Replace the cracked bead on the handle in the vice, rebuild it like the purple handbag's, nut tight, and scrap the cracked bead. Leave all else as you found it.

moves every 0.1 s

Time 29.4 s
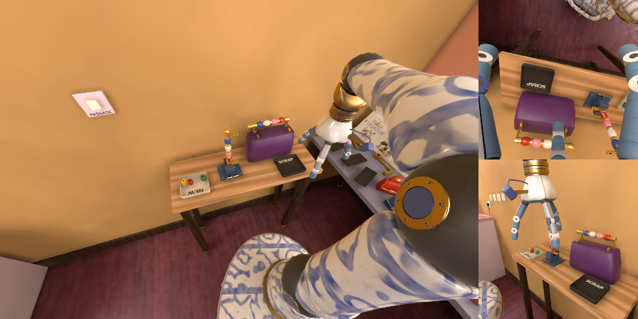C549 R564603342500600499400500499142t500418647i571541647m429541647e545532263

hold
R499495500500502500500t500506500i495497500m505497500
R498489501500505500500t500512500i490494500m510494500
R491487504500515500500t500511500i490494500m510494500
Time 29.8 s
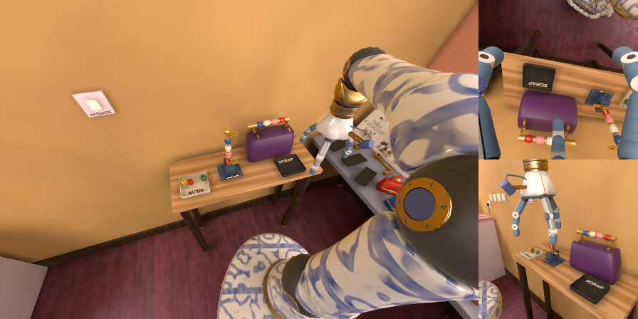C549 R563600342501600499400501506131t500427647i563537647m437537647e545532263

R481489508500527500500t500509499i491495499m509495499
R474493511500534500500t500506500i491495500m509495500
R472495513500537500500t500505500i490495500m510495500
R472496514500537501500t500506500i490494500m510494500
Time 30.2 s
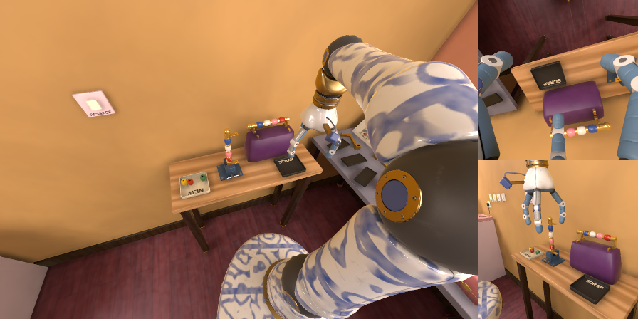C549 R552597347501600499416501555108t500435647i552530647m448530647e543532266

R471496514500538501500t500507500i490494500m510494500
R471497513500538501500t500508500i490494500m510494500
R471497514500538501500t500508500i490494500m510494500
R472497514500538501500t500508500i490494500m510494500
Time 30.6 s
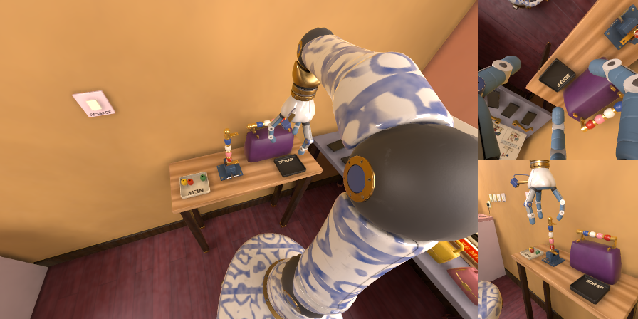C549 R539596353500600499461501592084t500445647i541524647m459524647e538532272

R472497515500538500500t500508500i490494500m510494500
R472497515500538500500t500509500i489494500m511494500
R472497515500538501500t500510500i489494500m511494500
R473496514501538501500t500512500i495497500m505497500
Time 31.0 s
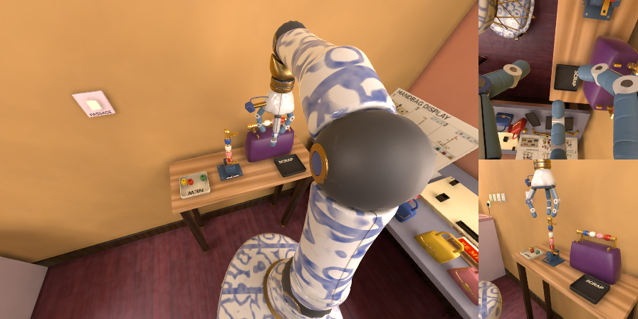C549 R526594360500600499519501598058t500456647i529517647m471517647e532534278

R472496514501538500500t500512500i495497500m505497500e481505513
R472497514500538501500t500512500
R472497515500538501500t500504499i493496498m507496498
R473497515500538500500t500515495i478487490m522487490
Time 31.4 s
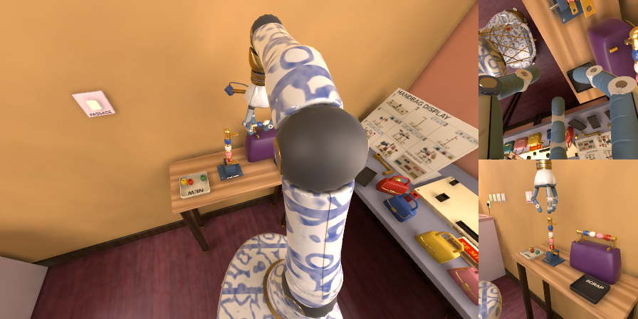C549 R514593367500600499570501571042t500467646i523514646m477513646e523537285

R472497515500538500500t500504500i500499500m501500500
R472497515500538501500t500510497i491495496m509495496
R472498515501538501500t500497502i511507504m489507504
R472499515501538500500i508505503
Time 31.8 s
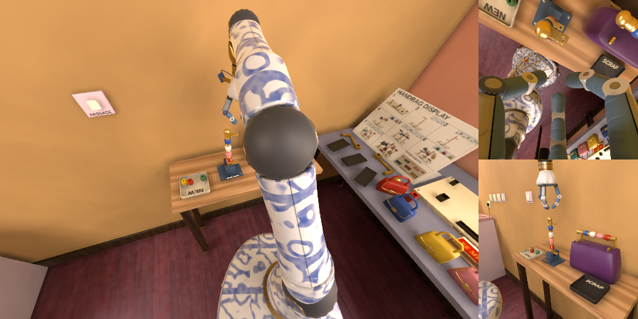C549 R501592373500600500598500520029t500475645i518511644m482511644e514542293

R471500514500539500500
R474504513500537501500t500498501
R477508512500534501500
R483511508500526500500m499500501e484513509
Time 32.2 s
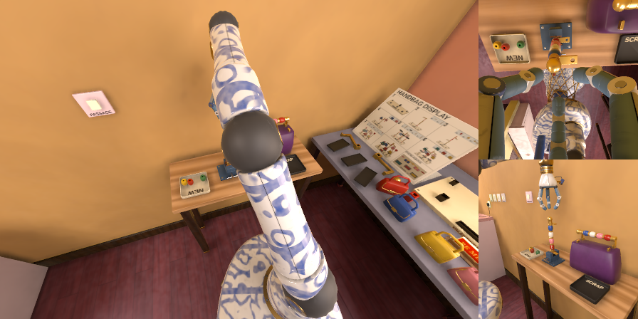C549 R490594379500600500594500467041t500471646i525514647m476514646e506549300

R492514504500515500500
R498511501501507501500
hold
R500501500500500500500
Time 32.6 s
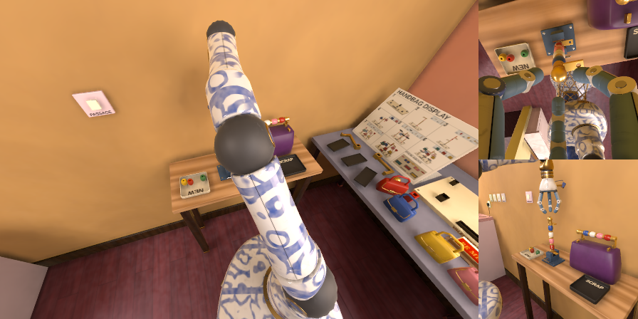C549 R489598380500600500591500458042t500471646i525514647m475514647e503550300

hold
Ri499499500m501499500
R501503498500505500500i498499499m502499499
R501510496500512500500t500509497i488493495m512493495
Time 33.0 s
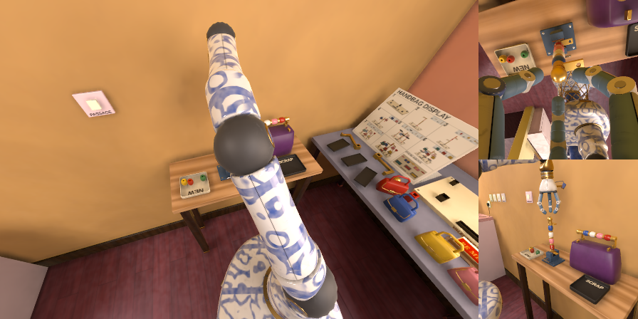C549 R489599379500600500588500453040t500472646i524514646m476514646e503550300

R501514496500516500500t500502500i497499500m503499500
R501515497500518500500t500506498i492495497m508495497
R501515498500518500500t500514494i483490491m517490491
R500515499500516500500t500502500i498498500m502498500
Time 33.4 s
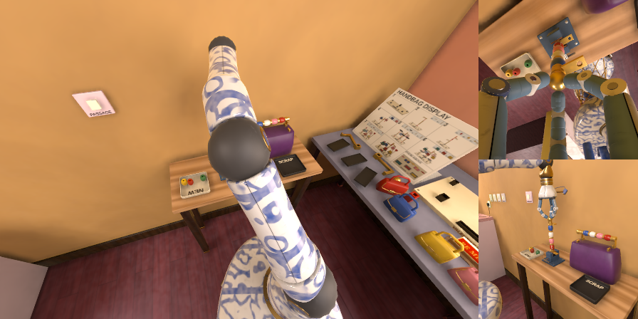C549 R490606378500600500572500431014t500483642i512507642m487507642e501550297

R500510500500511500500t500495503i508505504m492505504
R499507501t500490505i511507505m489507505
R500505501500501500500t500493503i510506504m490506504
Rt500498501i503502501m497502501
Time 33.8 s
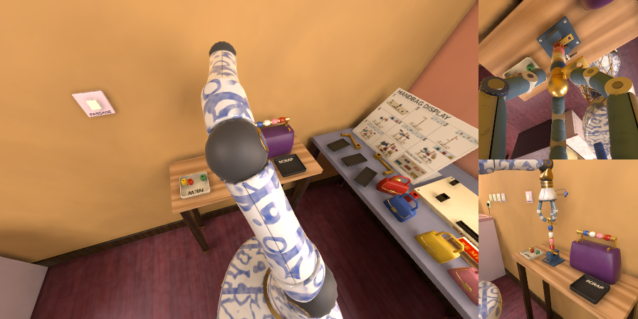C549 R490608378500600500567500426037t500474647i523513647m477513647e500550297

Rt500501500m501500500
R500499500t500507499i494497499m506497499
R500498499500499500500
Rt500506500i495497500m505497500
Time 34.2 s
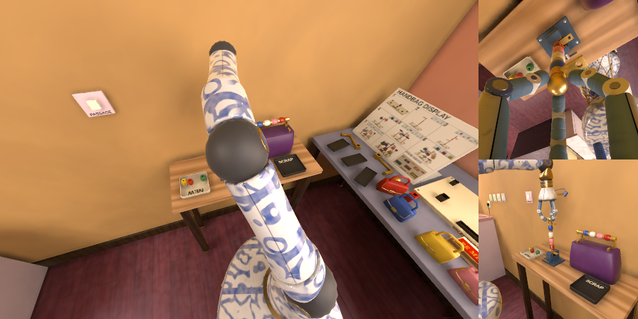C549 R490608377500600500568500426027t500479647i519511646m481511646e500550297

R500500500500499500500i496497500m504497500
Rt500499500i496498500m504497500
Ri495497500m505497500
R501500500500496500500t500507497i494497497m506496497
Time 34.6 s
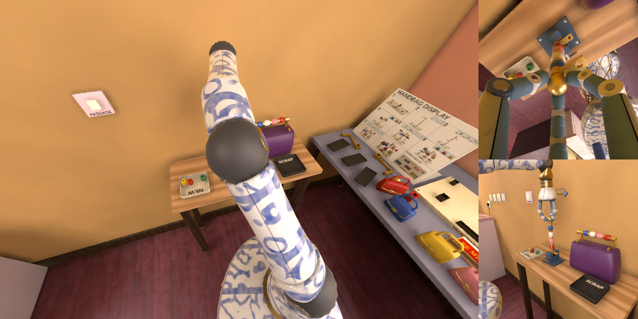C549 R490608377500600500569500427023t500479647i516509647m484509647e500550297

R500500500500490500500t500516494i484491491m516491491
R500500500500482500500t500521490i478487485m523487484
R500499500500474500500t500517493i482489489m519490488
R500499500500464500500i483488489
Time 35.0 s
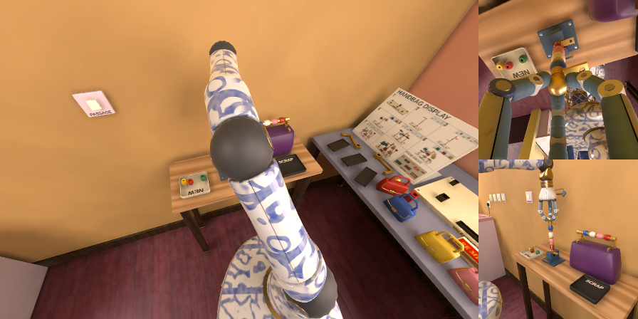C549 R490608378500600500589500454020t500482647i514510646m485508646e502549297

R501499500500454499500
R501499499501449500500t500517491i481487487m521489487
R501499499501447500500t500519490i479486485m523488485
R501499499500447499500t500521489i476485483m525486483
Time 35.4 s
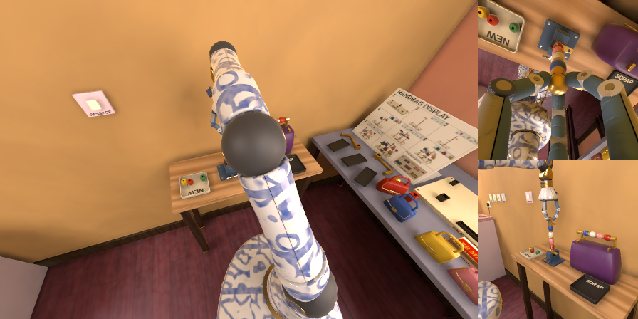C549 R490608377500600500595500530019t500482646i515509646m486509646e506547297

R501499500500446499500e506498502
R501499499500447500500t500521489
R501499499500447500500
R501499499500446500500
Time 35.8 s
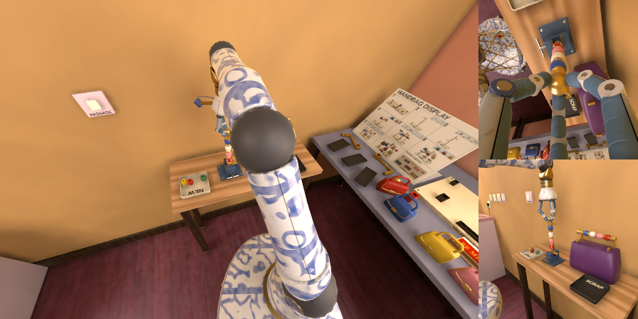C549 R490608377500600500543500590019t500482646i515510646m486509646e510546298

R501499499501447500500
R501499499501448500500i475484482
R501499499500447499500
R501499500500447499500
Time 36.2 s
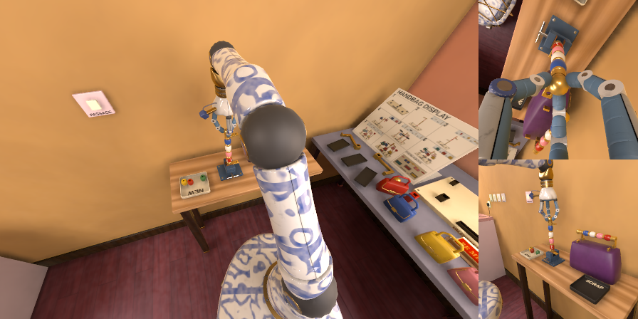C549 R489608377500600500464500593019t500483646i515510646m486510646e513545299

R501499499500447500500
R501499499500446500500e504499500
R501499499501446499500
R501499499501447499500
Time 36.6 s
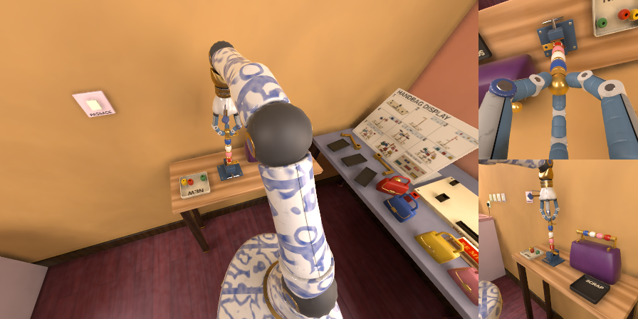C549 R489608377500600500407500537019t500483646i514510646m485510646e516545300

R501499499500447500500
R501499499500448500500
R501499499500447500500
R502499499500447499500m526485482
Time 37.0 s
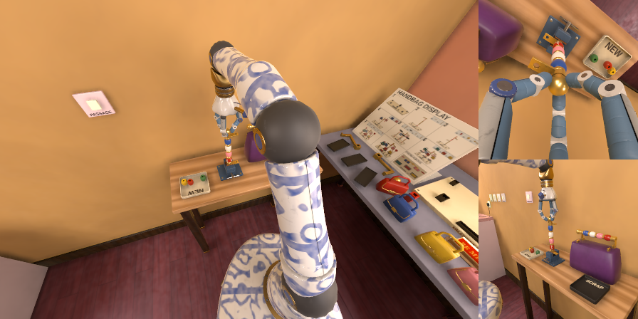C549 R489608377500600500409500458019t500483646i514510646m485510646e519544301

R502499499501447499500
R502499499500446500500
R502499499500447500500
R502499499500447500500i476484483m525486483
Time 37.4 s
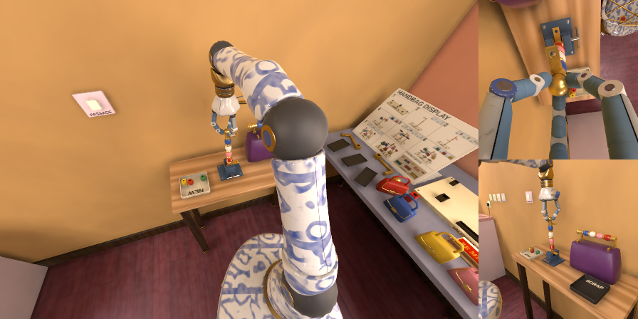C549 R489608377500600500469500405019t500483646i514510646m485510646e522544302

R502499499500447499500
R502499499500461499500m526486482
R502499499500483500500
hold
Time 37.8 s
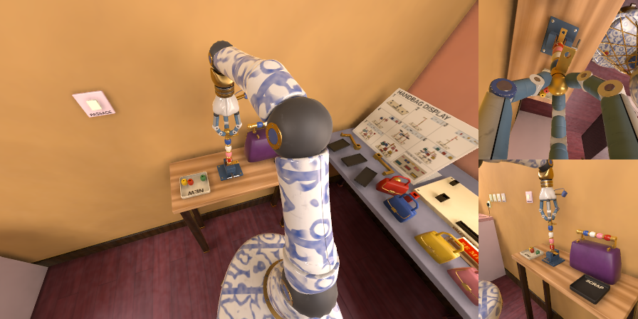C549 R489608377500600500514500401019t500483646i514510646m485510646e524544303

R502499499500500500500
hold
R501499499500500500500
hold
hold
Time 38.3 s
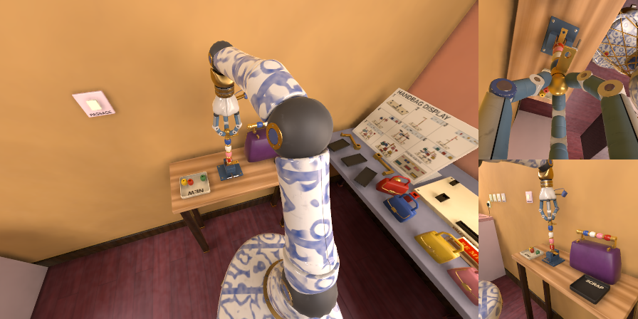C549 R489608377500600500515500401019t500483646i514510646m485510646e524544303

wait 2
R502499500500502500500t500512494i486491492m515492491
Rt500501500i499499500m502499500
R502499499500502500500t500499500i501500500m499500500
Rt500499500i501501500m499501500
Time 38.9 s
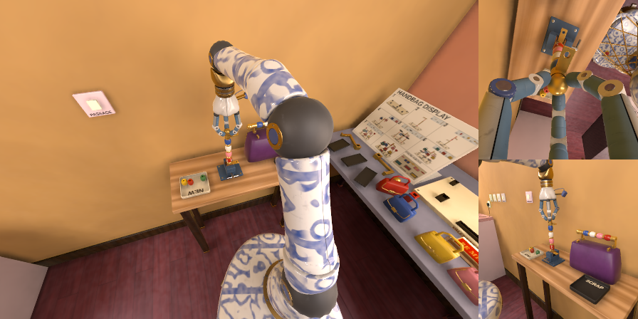C549 R489608377500600500513500401022t500481647i515510647m483510647e524544303

Rt500499499i502501499m499501499
R501500500499504500500t500498499m499501499
R501500500499522500500t500496499i504502500m497502499
R500500500500541500500t500496500i504502501m496502500
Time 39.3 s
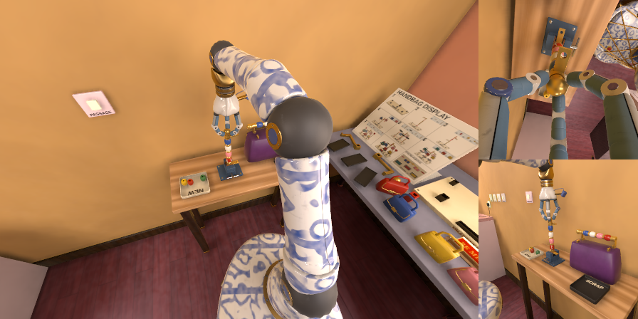C549 R490608377500600500498500400027t500478646i517511646m481512646e523544303

R499500500500550500500i504501501
R500500500500552500500m499500500
R500500500500552500500
R500499500500552501500
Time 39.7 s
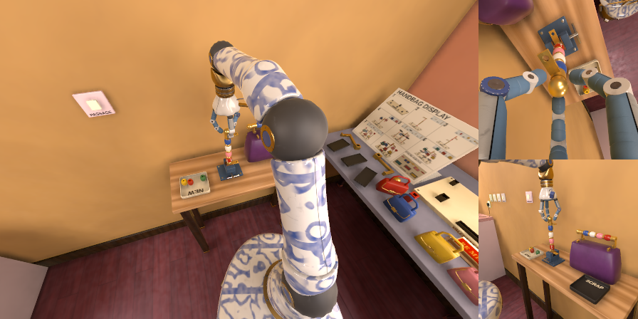C549 R490608377500600500429500430033t500475646i520512647m479513646e521544302

R500499500500553501500
R500500500499552500500
R500500500499553500500
R500500500500552500500
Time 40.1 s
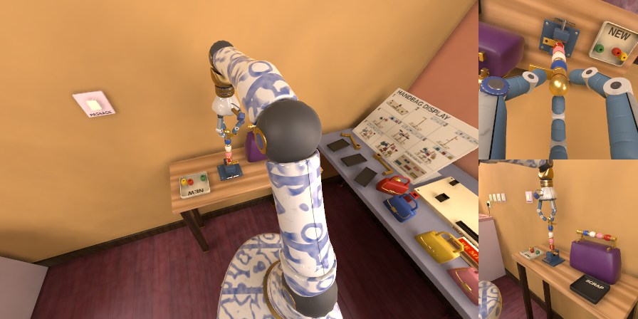C549 R490608377500600500400500494033t500475646i521512647m479513646e519544301

R500500500500551501500e491500496
R500500500500552501500
R500500500499553500500
R500500500499552500500
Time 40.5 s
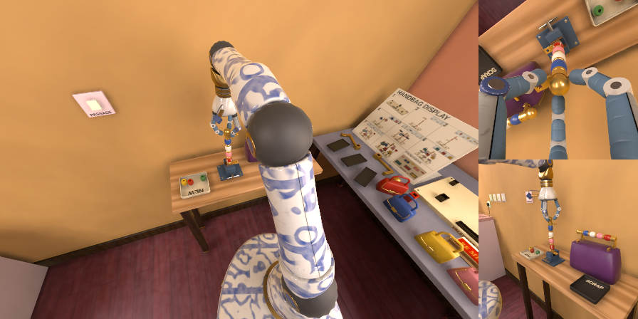C549 R490608377500600500433500575033t500475646i521512647m479513646e515545300

R500500500500552500500
R500500499500552501500
R500500499500551501500
R500499500500551500500
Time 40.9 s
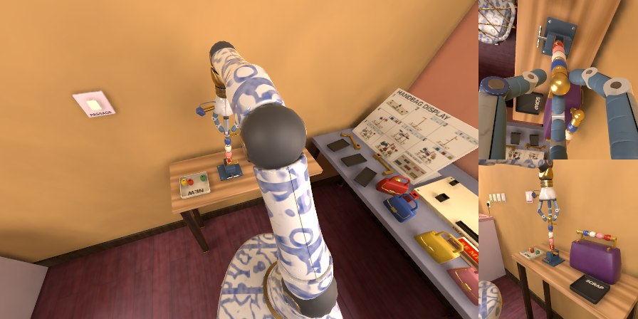C549 R490608377500600500507500600033t500475646i521512647m479513646e513545299

R500499500500552500500
R500500500500553501500e490503498
R500500500499553501500
R500500500499551500500
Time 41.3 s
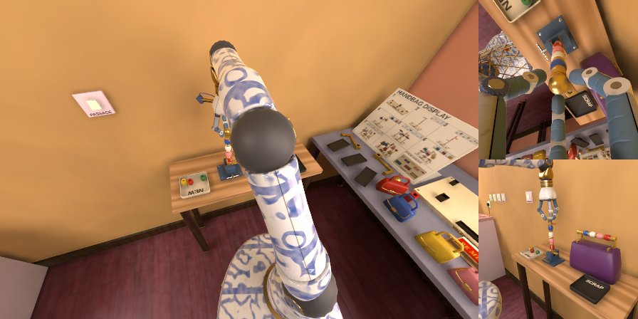C549 R490608377500600500577500564033t500475646i521512647m479513646e509546298

R501500500500552500500
R500500500500553500500
R500500500500553500500
R500500500500551500500
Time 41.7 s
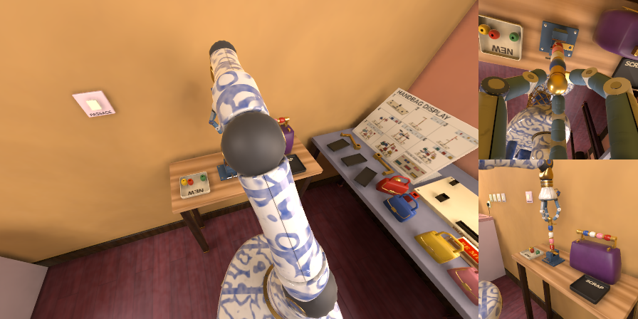C549 R490608378500600500600500499033t500475646i521512647m479513646e506547298

R500500499500552501500
R500500500500553501500e488505498
R500500500499552500500
R499500500499548500500
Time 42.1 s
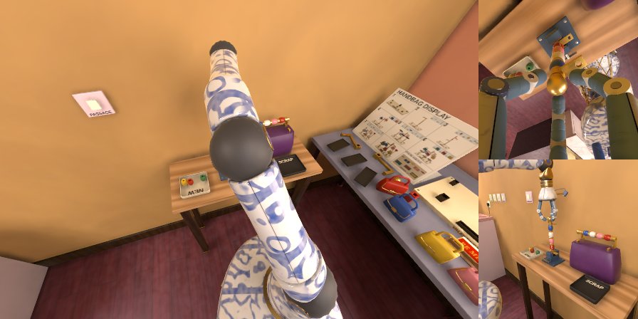C549 R490608377500600500568500427033t500475646i521512647m479513646e501549297

R500500500500530500500
hold
hold
hold
R499500500t500504500i496497500m504498500
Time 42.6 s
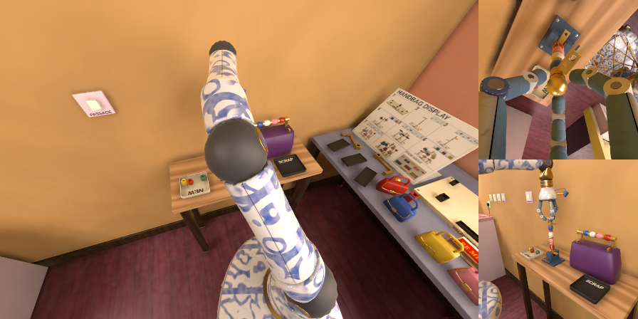C549 R490608378500600500538500407033t500475646i521512647m479513646e500550297

R499500500500499500500
Rt500504500i495497500m504498500
R500500499t500504500i495498500m504497500
Rt500504500i498499500m504497500
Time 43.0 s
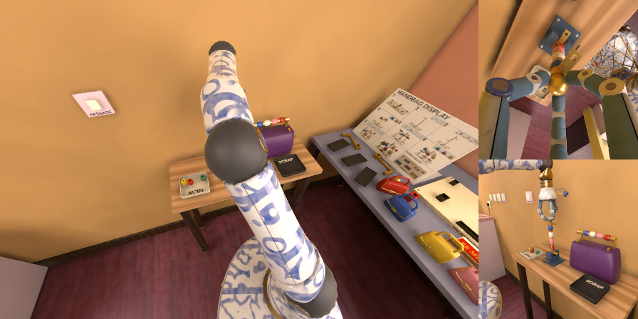C549 R489608377500600500539500408024t500480646i517509647m483510646e500550296

R500500500500496500500t500499500i500500499
R500500500500478500500t500503499i495497498m503498499
R500500500500459500500t500509496i487493494m510494495
R500500500500450500500t500514494i482489490m515492491
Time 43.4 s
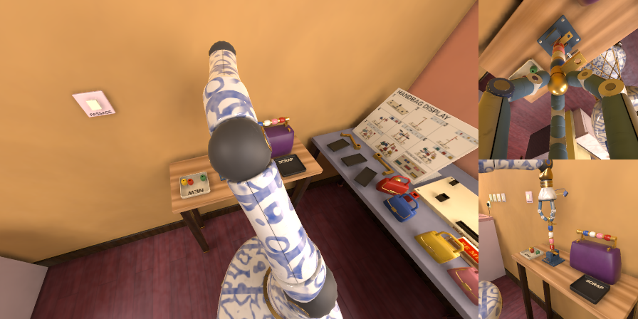C549 R489608377500600500566500425021t500480647i516510647m484508647e502549297

R500500500500448500500t500514493i481488489m517492490
R500499500501448500500t500515493i480486488m519491489
R500499500501447500500t500515493i480486487m519491489
R500499500500448500500
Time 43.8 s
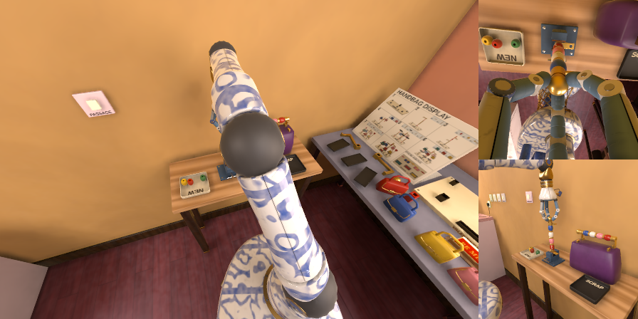C549 R489608377500600500600500496019t500482646i515509647m485508646e506547298

R500499500500448500500i480486487
R500499500501447500500
R500499499501448500500e505497500
R500499499500448500500
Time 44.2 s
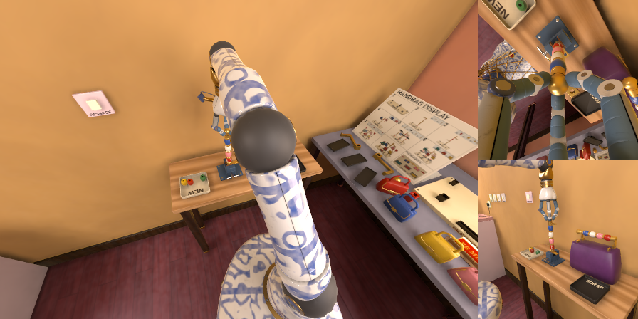C549 R489608377500600500572500569019t500482646i515509647m485508646e510546298

R500499499500448499500
R500499499500448500500
R500499499500448500500
R500499499500448500500i481484487m520491488
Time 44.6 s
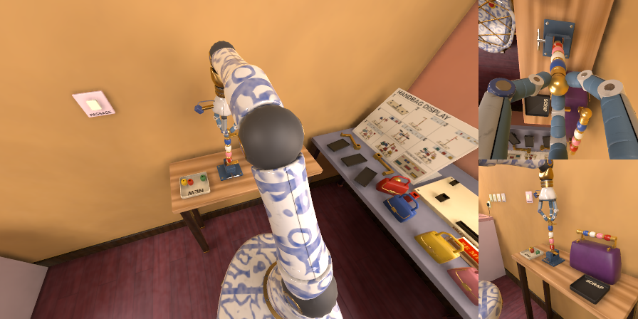C549 R489608377500600500501500600019t500482646i515510647m485508646e513545299

R500499499501447500500
R500499499501448500500
R500499499500448499500
R500499499500447499500
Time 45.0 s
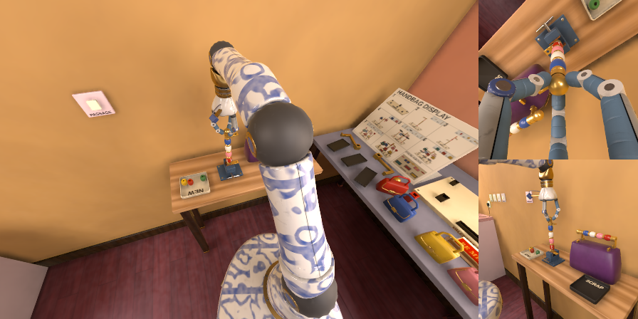C549 R489608378500600500428500569019t500482646i515509647m486509646e516545300

R500499499500448500500
R501499499500448500500
R501499499500448499500
R501499498501448499500e503499500
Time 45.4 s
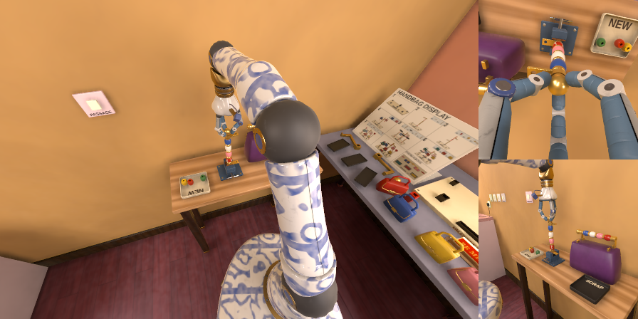C549 R489608378500600500400500497019t500482646i515509647m486509646e519545301

R501499499500448500500
R501499499500447500500
R502499499500448500500
R502499499501448500500
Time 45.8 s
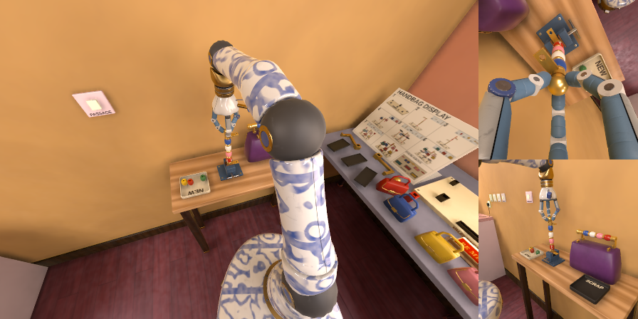C549 R489608377500600500433499426019t500482646i515509647m485509646e521544302

R502499499501448499500
R502499499500447499500
R502499500500452500500
R502499500500470500500
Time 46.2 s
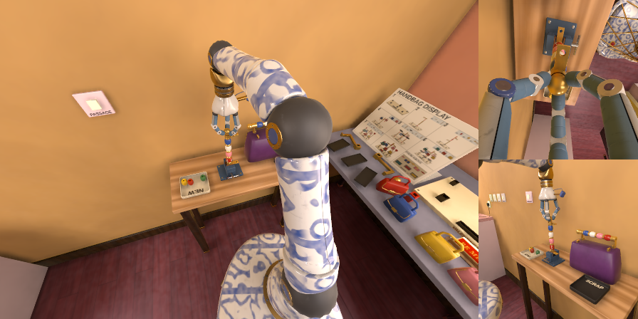C549 R489608377500600500505500400019t500482646i515509647m486508646e524544303

R502499500500490500500
hold
hold
Rt500508497i490492495m511496495
R502500500500502500500t500501500i499500500m501500500
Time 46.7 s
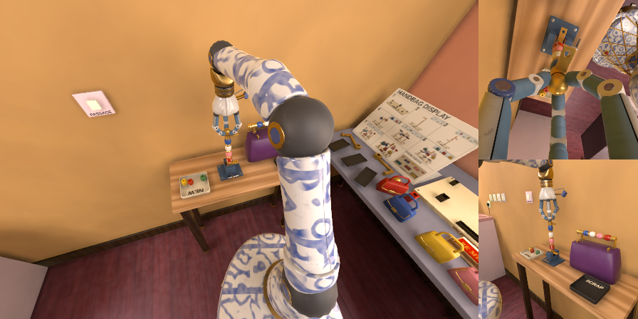C549 R489608377500600500514500401019t500482646i515509647m485508646e524544304

Rt500499500i501500500m499500500
Rt500499500i501501500m499501500
R501500500t500498499i502501499m499501499
R500500500500504500500t500498499i503501499m499501499
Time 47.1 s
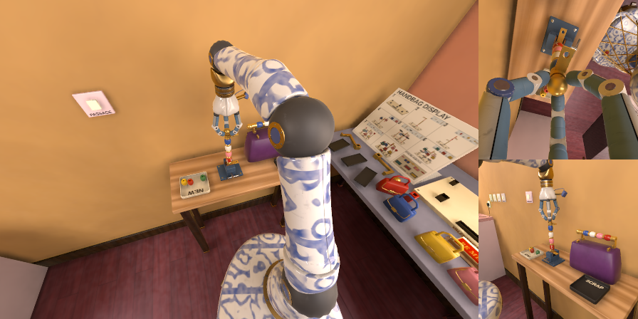C549 R489608377500600500513500401024t500479647i517510647m483510647e524544303

R500500500500522500500t500496499i503502500m498502499
R500500500500541500500t500498500
R500500500500550500500
R500499500500552500500i502501500m498501500e491500496
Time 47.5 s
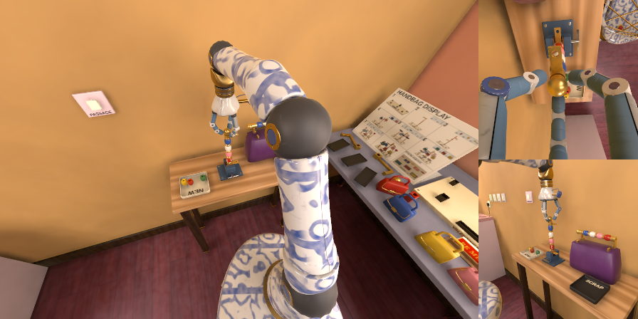C549 R489608377500600500461500408030t500476646i519511647m481511646e523544303

R500499500499552501500m499501501
R500500500499552501500m499501501
R501500500500552500500t500499501
R500500500500552500500
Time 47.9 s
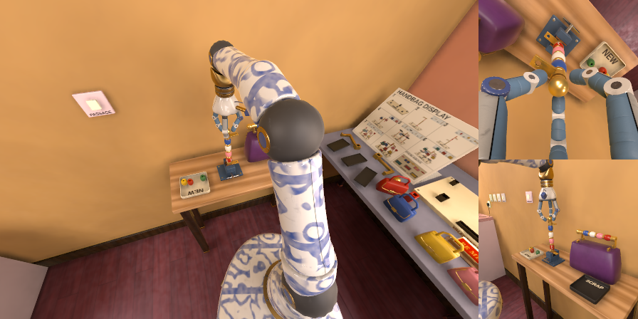C549 R489608377500600500407500464032t500476646i521512647m479512647e520544301

R500500500500552500500
R500500500499552500500
R500499500499552501500
R500500500500552501500
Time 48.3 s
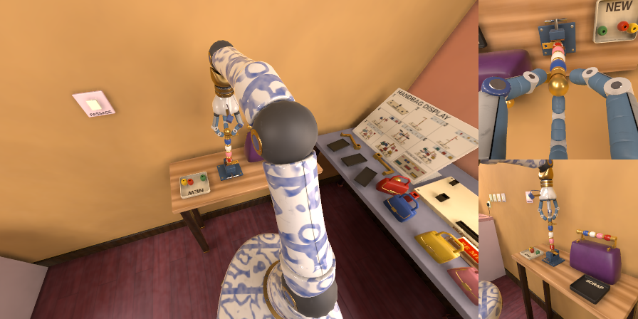C549 R489608377500600500409500542033t500475647i521512647m479512647e517545301

R500500500500553500500e491500496
R500500500499552500500
R500500500499552501500
R501500500500552500500
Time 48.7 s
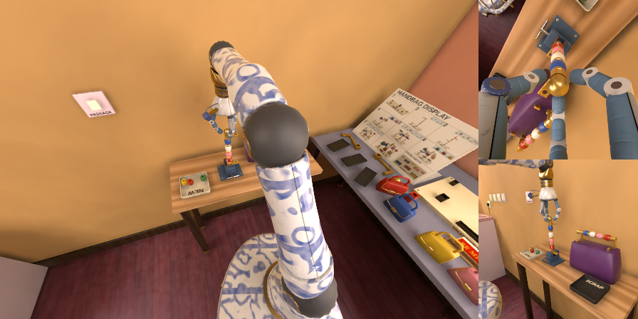C549 R489608377500600499468500595033t500475647i521512647m479512647e514545300

R500499499500552500500
R499499499500552500500
R500500500500552500500
R500500500500552501500e490503498
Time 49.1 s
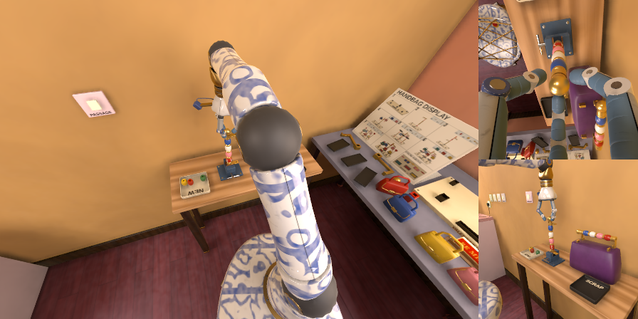C549 R489608377500600500546500589033t500475647i521512647m479512647e511545299

R500500500500551501500
R500500500500551500500
R500500500499552500500
R500500500500552501500
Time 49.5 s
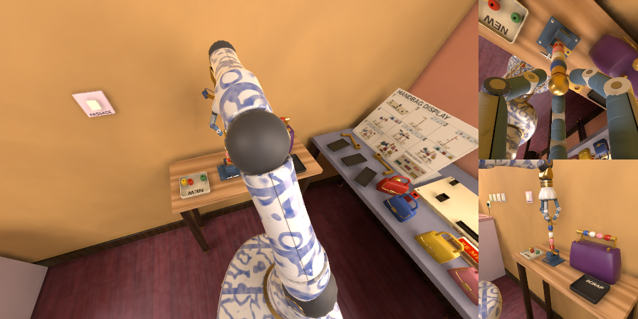C549 R489608377500600500592500538033t500476647i521512647m479512647e507547298

R500500500500552500500
R500500499499552500500
R500500500500552500500
R500500500500553500500
